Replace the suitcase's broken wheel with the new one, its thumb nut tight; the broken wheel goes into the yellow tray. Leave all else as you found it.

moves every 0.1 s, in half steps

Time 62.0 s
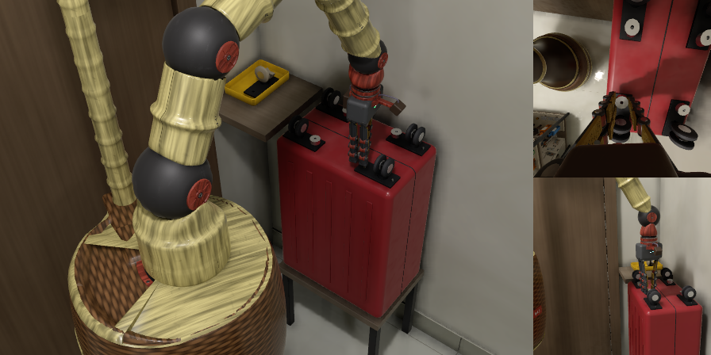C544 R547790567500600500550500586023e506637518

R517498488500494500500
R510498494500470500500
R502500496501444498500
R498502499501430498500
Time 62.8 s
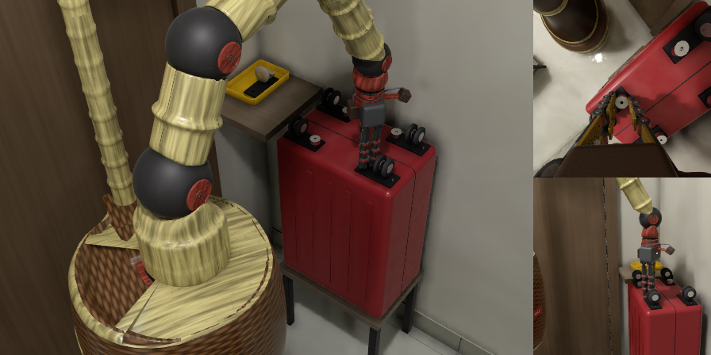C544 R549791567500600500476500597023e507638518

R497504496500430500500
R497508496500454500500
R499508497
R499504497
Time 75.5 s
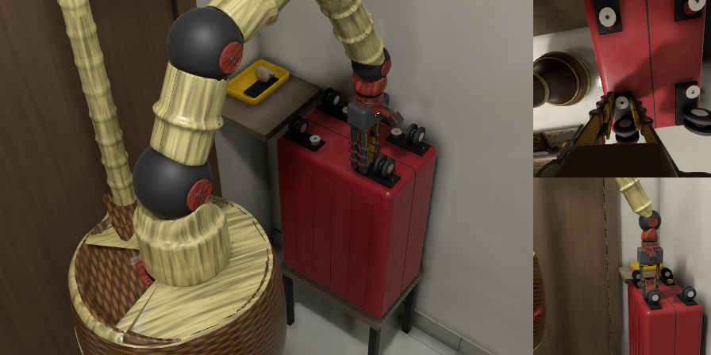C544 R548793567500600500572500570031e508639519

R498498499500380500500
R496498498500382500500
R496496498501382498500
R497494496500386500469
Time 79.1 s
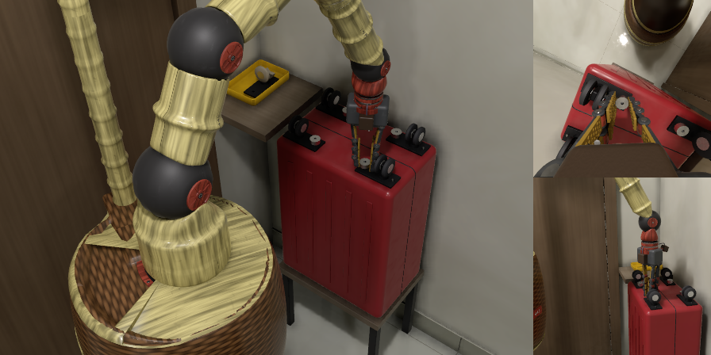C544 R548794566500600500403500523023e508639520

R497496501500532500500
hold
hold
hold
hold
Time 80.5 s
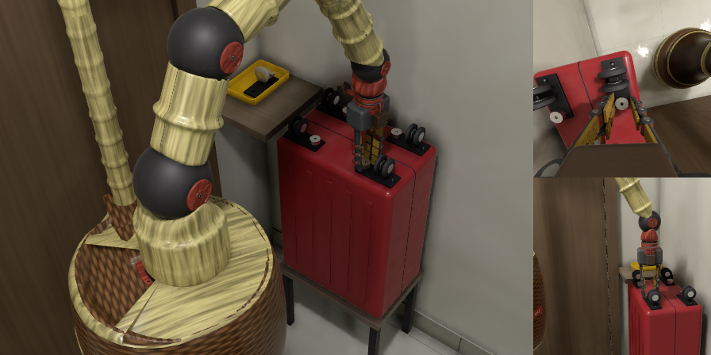C544 R548794566500600500430500428031e508640520

R499496497500382500500
R499496497500382500500
R499496497500380500500
R501496498500380500500
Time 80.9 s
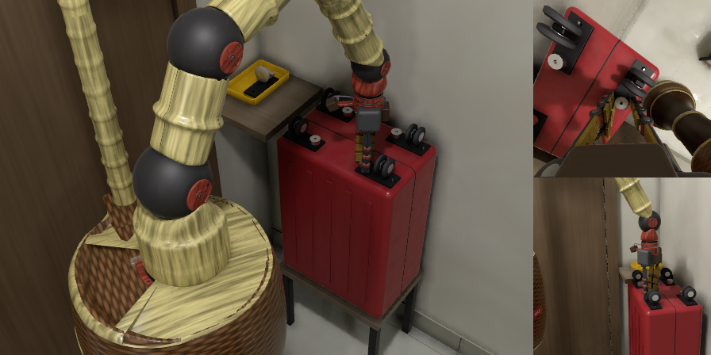C544 R548794566500600500506500400031e508639519

R501496498500380500500
R498496499500380500500
R498496499502380501500
R499496497502380501500
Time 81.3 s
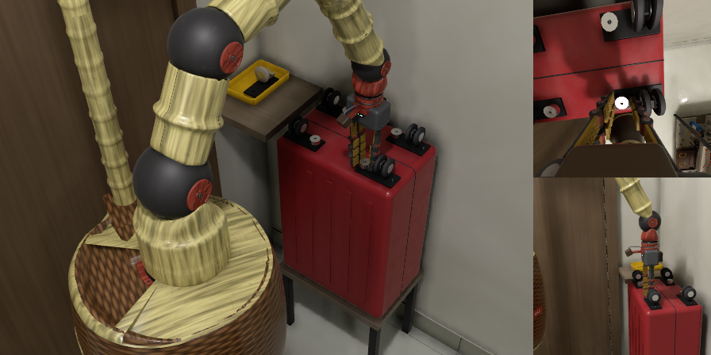C544 R548794567500600500578500437031e508639519

R502496496500382500500
R499496497501382498500
R498498499501380498500
R499498497500380500500
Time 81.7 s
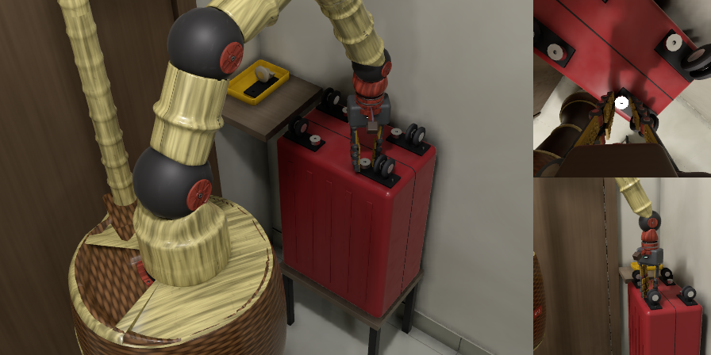C544 R549794566500600500599500514031e508639519

R499496497500380500500
R499496497500380500500
R498496499501380498500
R498496499501380498500
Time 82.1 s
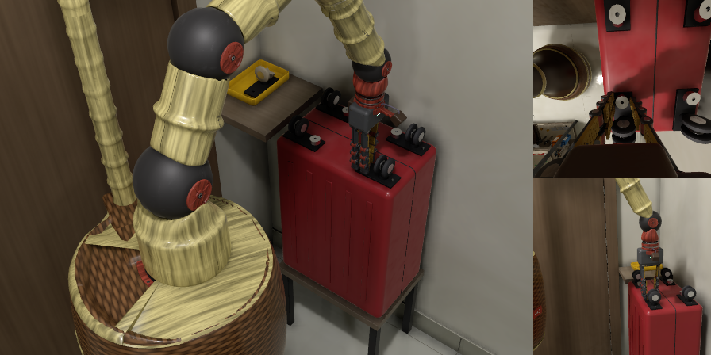C544 R549794566500600500556500583031e508640519

R496496498500382500500
R496496498500382500500
R498496499500386500469
R499496497500408500500
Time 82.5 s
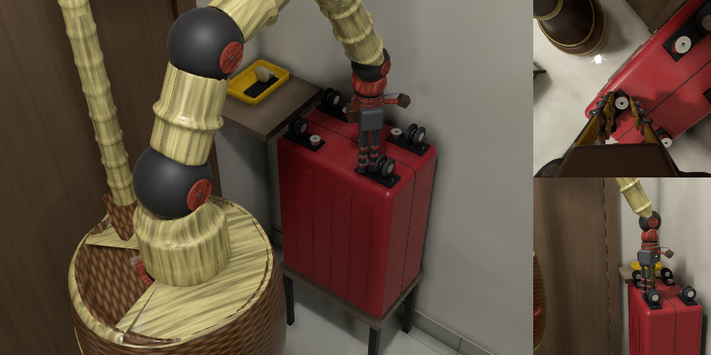C544 R548794567500600500478500598031e508640520

R499496497500438500500
R500498496502468501500
R500498496502496501500
R500498496500546500500
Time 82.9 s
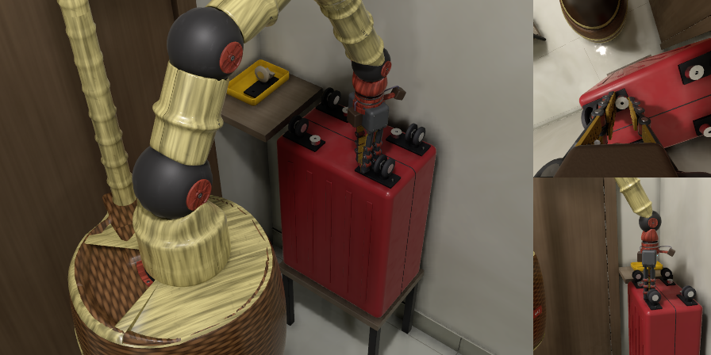C544 R548794567500600500452500588024e508640519

R499496497500590500500
R499496497500614500500
R501496498500620500500
R502496496500620500500
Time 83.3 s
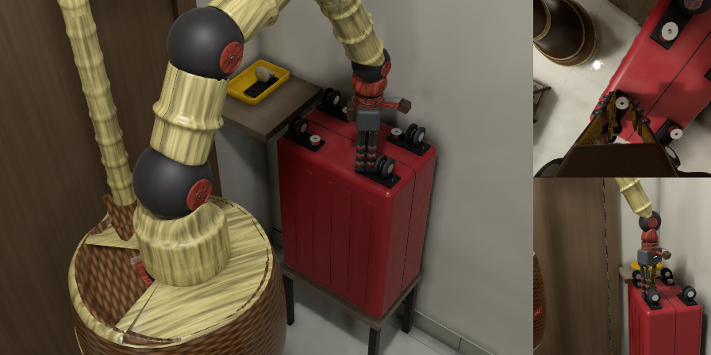C544 R548794567500600500509500600024e508640519

R502496496500620500500
R502496496500618500500
R502496496500618500500
R502496496500620500500
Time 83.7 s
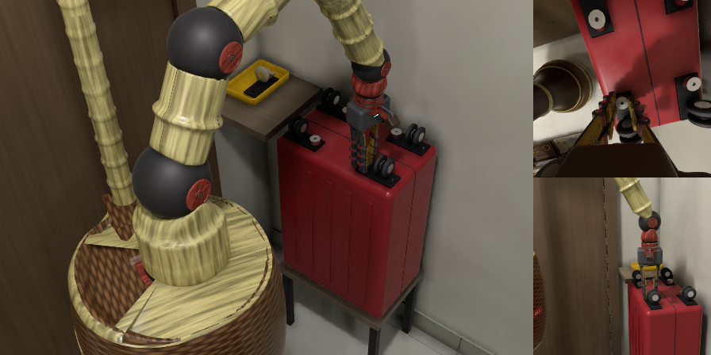C544 R548794567500600500580500561024e508640519

R502496496500620500500
R502496496500620500500
R502496496500620500500
R502496496500620500500
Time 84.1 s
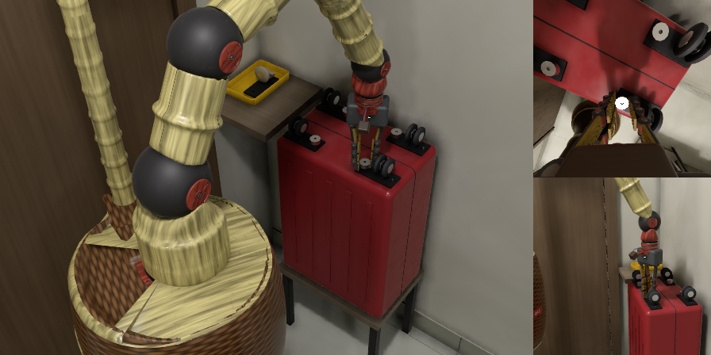C544 R548794567500600500596500472024e508640519

R500496496500620500500
R500496496500620500500
R500496496500620500500
R500496496500620500500
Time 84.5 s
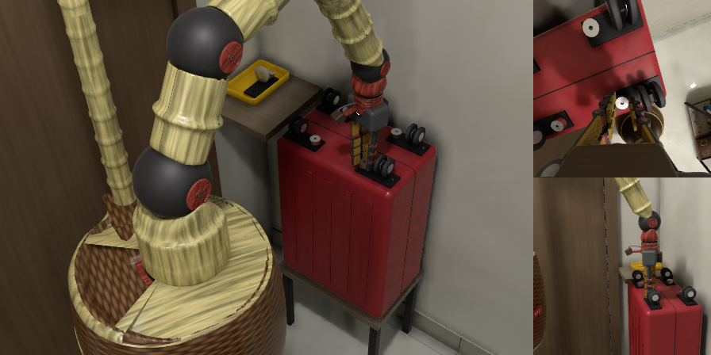C544 R548794567500600500544500410024e508640519

R500496496500620500500
R500498496500618500500
R500498496500618500500
R500498496500620500500
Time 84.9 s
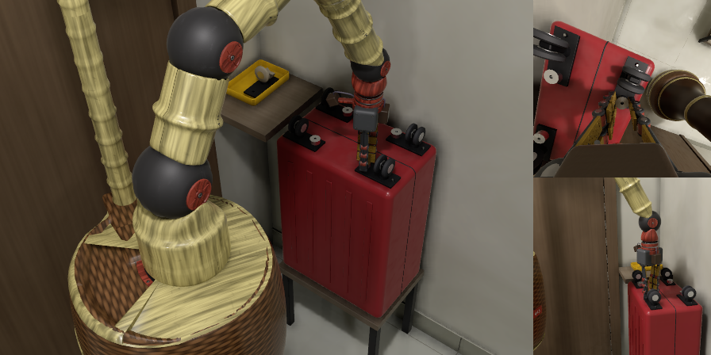C544 R548794567500600500464500407024e508640520

R500498496500620500500
R500498496500620500500
R500498496500620500500
R500498496500620500500
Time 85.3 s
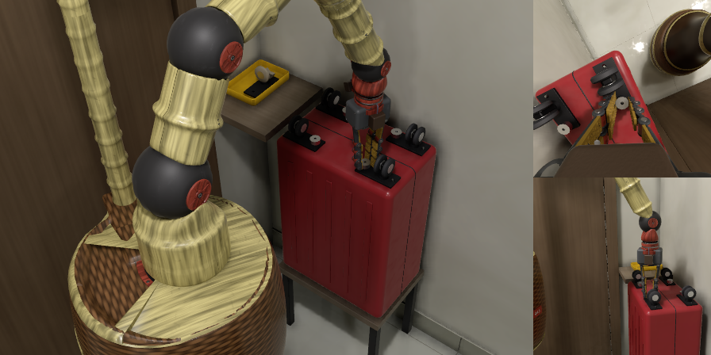C544 R548794567500600500407500464024e508640520

R500498496500616500510
R497498496500592500507
R497498496500562500500
R497498496500530500500
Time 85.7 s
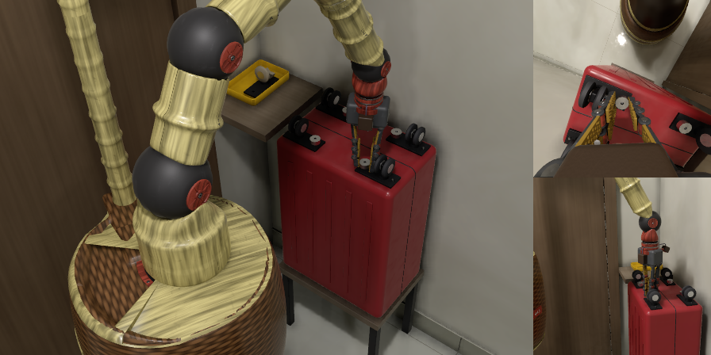C544 R548794566500600500404500527027e508640520

R498496499
hold
hold
hold
hold
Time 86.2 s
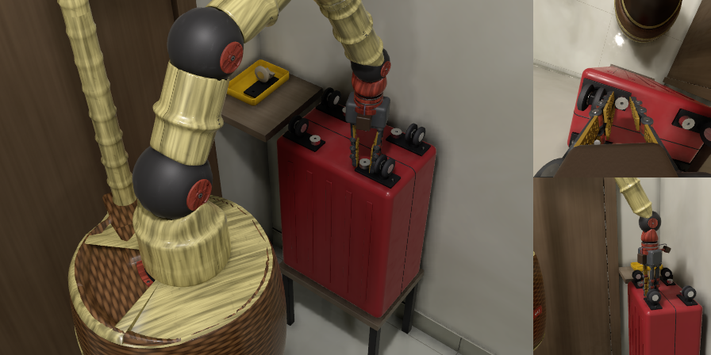C544 R548794567500600500405500532031e508640520

hold
R499496497500456500500
R499494497500410500500
R501494498500384500500
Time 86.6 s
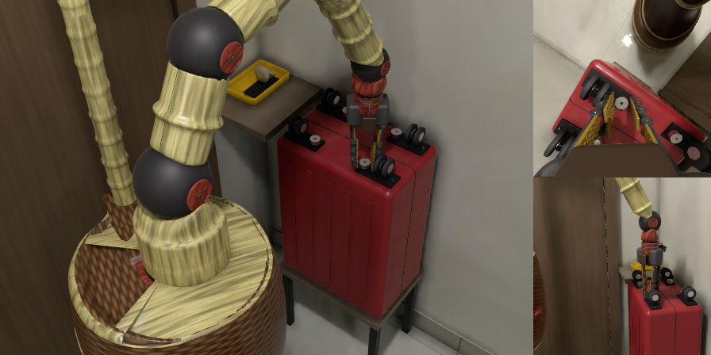C544 R548794567500600499400500503031e508640520

R501496498502382501500
R500498496502380501500
R500496496500380500500
R499496497501380498500
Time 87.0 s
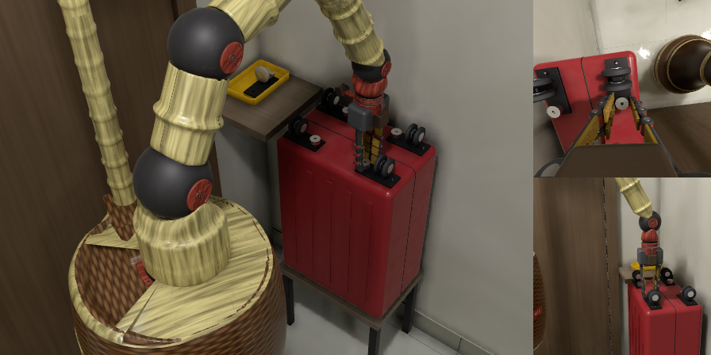C544 R548794566500600500437500422031e508640519

R498496499501382498500
R499496497500382500500
R499496497500382500500
R501496498500380500500
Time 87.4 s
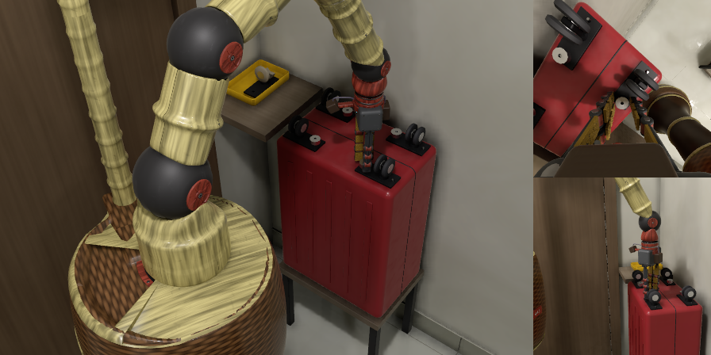C544 R548794567500600500515500401031e508640519

R499498497500380500500
R499496497500382500500
R499496497500382500500
R499496497500382500500
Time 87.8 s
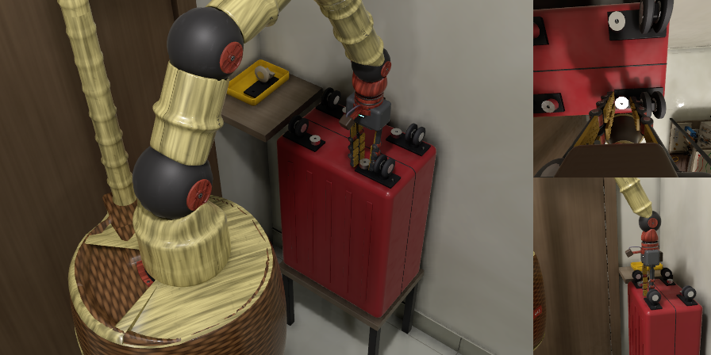C544 R548794567500600500576500435031e508640519

R501496498500380500500
R499496497500382500500
R501496498501382498500
R498496499501382498500
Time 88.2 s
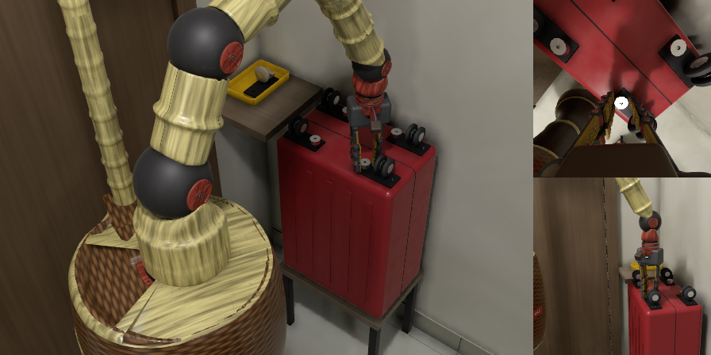C544 R549794567500600500597500522031e508640519

R498496499500380500500
R498496499500380500500
R499498497500382500500
R497498496500382500500
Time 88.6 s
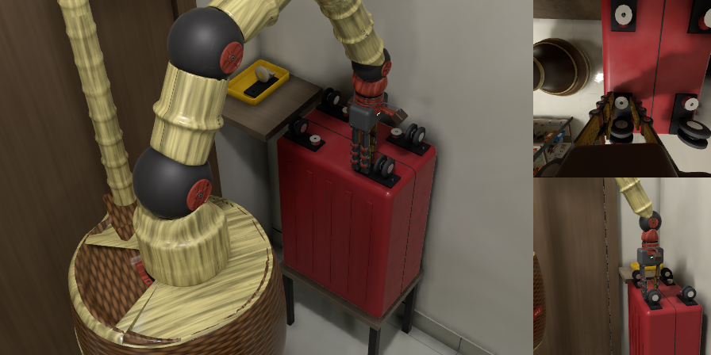C544 R549794567500600500550500587031e508640520

R496496498500386500469
R498496499500410500500
R498496499502438501500
R499496497502468501500
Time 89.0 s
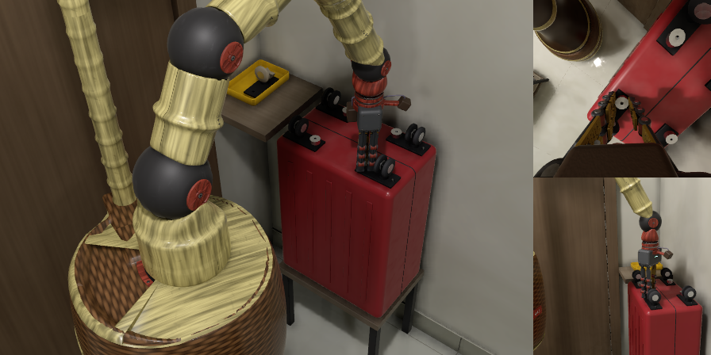C544 R548794567500600500495500600025e508640520

R501496498503496499500
R501496498500544500500
R501496498500588500500
R501496498500612500500
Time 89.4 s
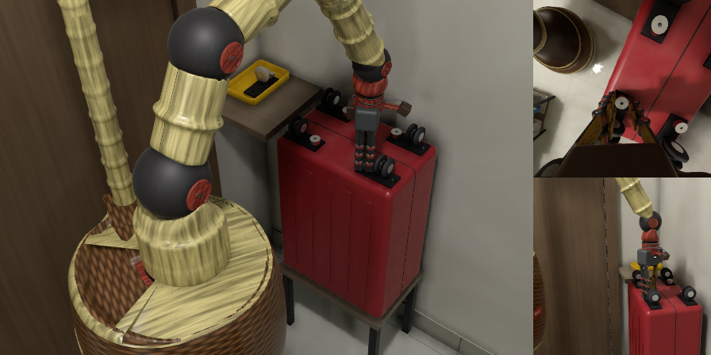C544 R548794567499600500522500598024e508640520

R501496498500618500500
R499496497500618500500
R499496497500618500500
R499496497500618500500
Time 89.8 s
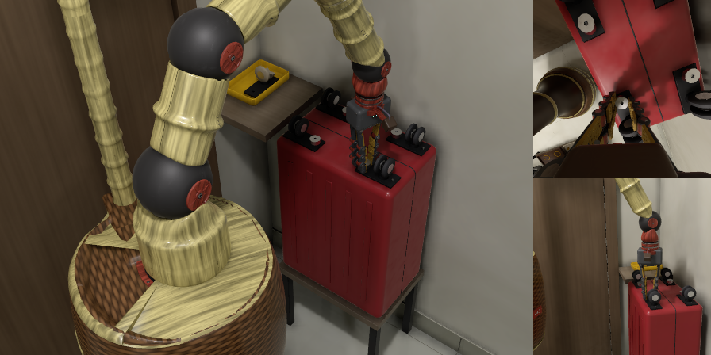C544 R548794567500600500591500542023e508640519

R499496497500618500500
R499496497500618500500
R499496497500616500500
R499496497500616500500
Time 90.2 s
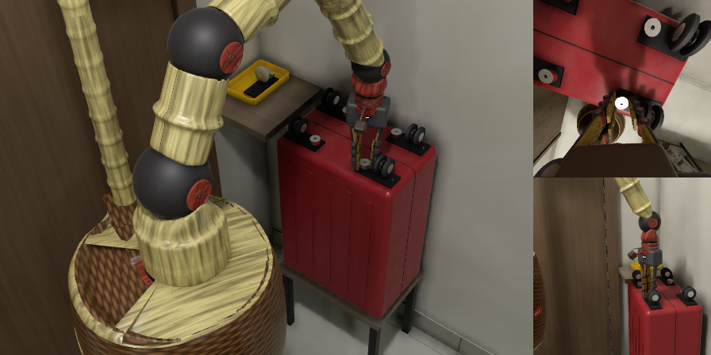C544 R548794567500600500593500463023e508640519

R499496497500618500500
R499496497500618500500
R499496497500618500500
R499496497500618500500
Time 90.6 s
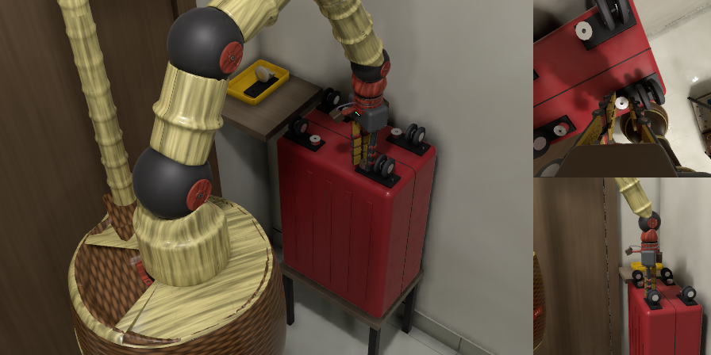C544 R548794566500600500546500411023e508640520

R499496497500618500500
R501496498502618501500
R501496498502618501500
R501496498500618500500
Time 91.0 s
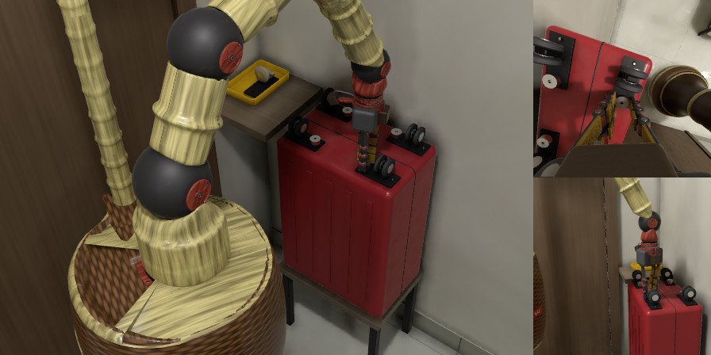C544 R548794567500600500467500406024e508640519

R501496498500614500500
R502496496500592500500
R499496497500566500500
R500496500500534500500
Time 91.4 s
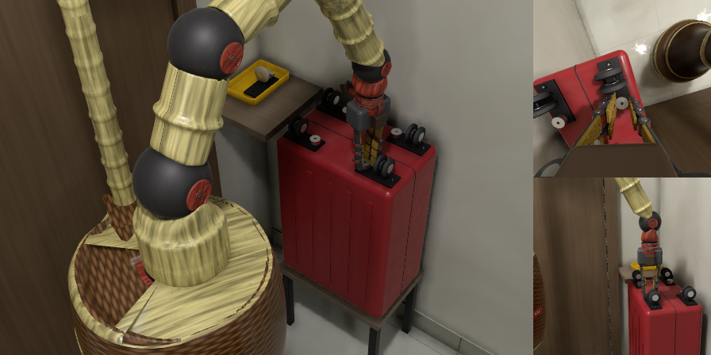C544 R548794566499600500418499443024e508640520

hold
R501496498
hold
hold
R501496498501500498518
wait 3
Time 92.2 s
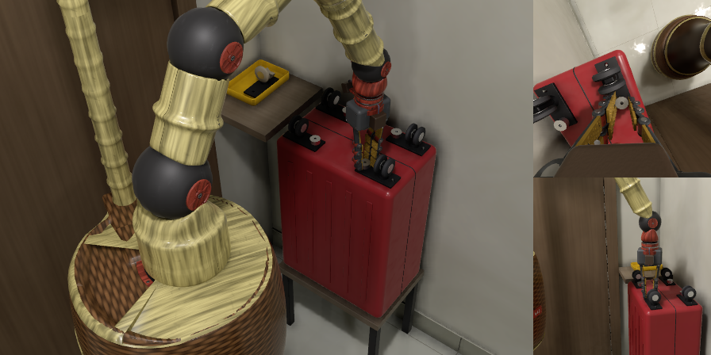C544 R548794567499600500415499448023e508640520

hold
hold
hold
hold
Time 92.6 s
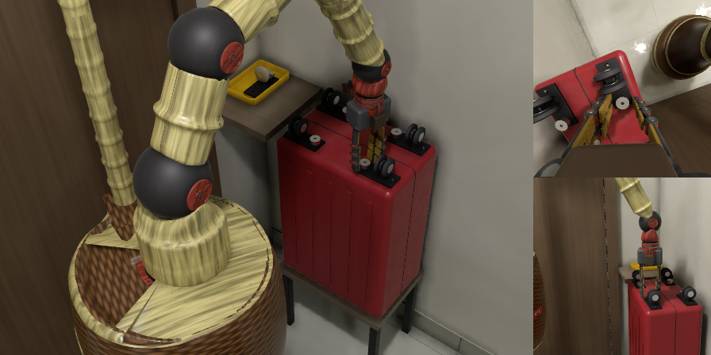C544 R549794567500600500415500448042e508640519

R497486496
R499468497
R499440497
R499414497
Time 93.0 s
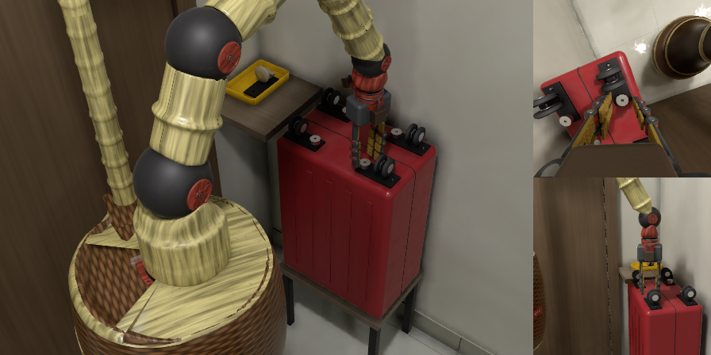C544 R548790567500600500415500448042e506636518

R492400489500500500538
R482400478
R472410467
R469418463
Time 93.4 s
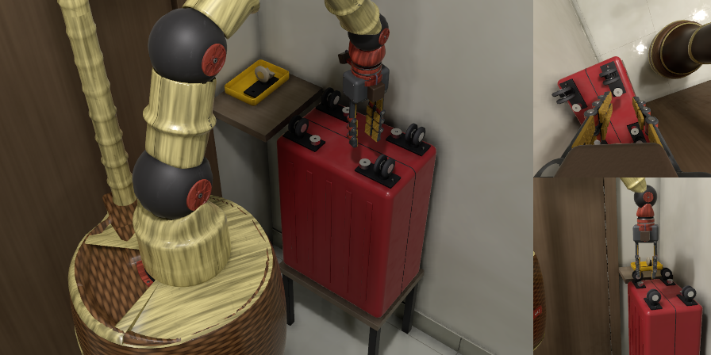C544 R545770563501600501415501448042e499623508

R472434467
R480452477
R488474488
R496488494
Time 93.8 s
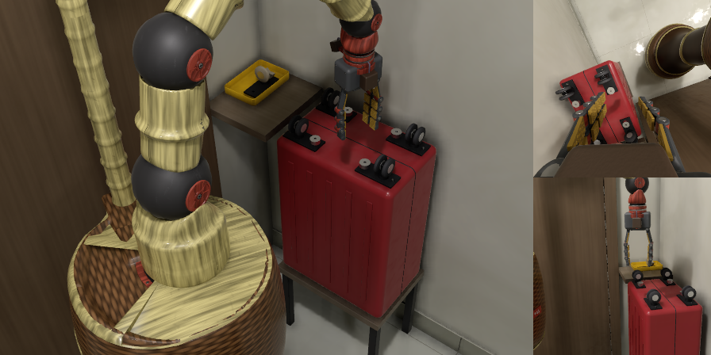C544 R541760558501600501415501448071e493616502

hold
hold
R497496496
hold
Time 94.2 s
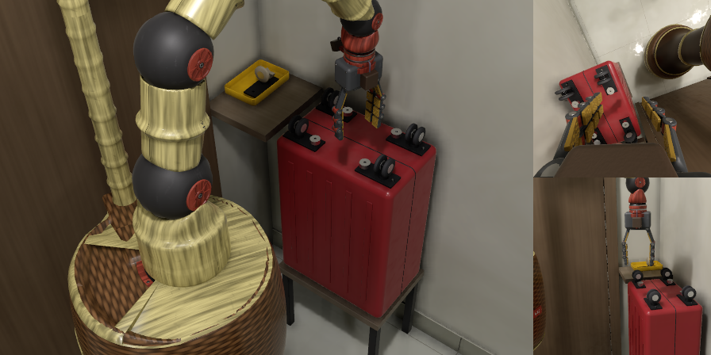C544 R541760558500600500415500448080e493616502

hold
hold
hold
hold
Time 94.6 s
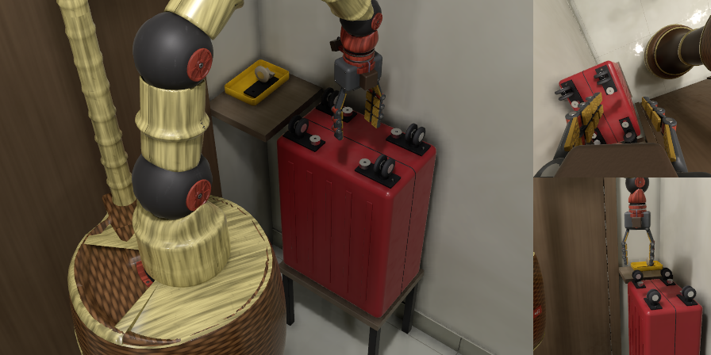C544 R541760558500600500415500448080e493616502

hold
hold
hold
hold
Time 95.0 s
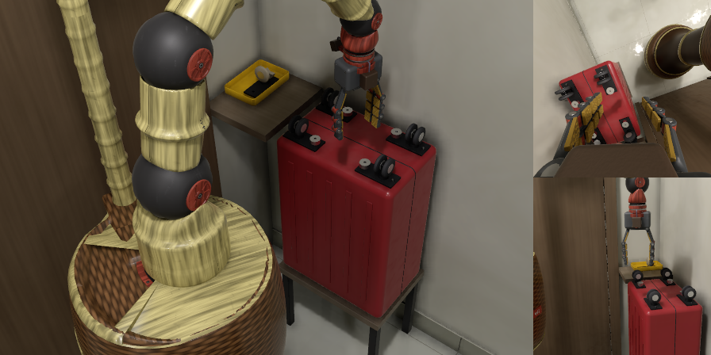C544 R541760558500600500415500448080e493616502

hold
hold
hold
hold
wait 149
done
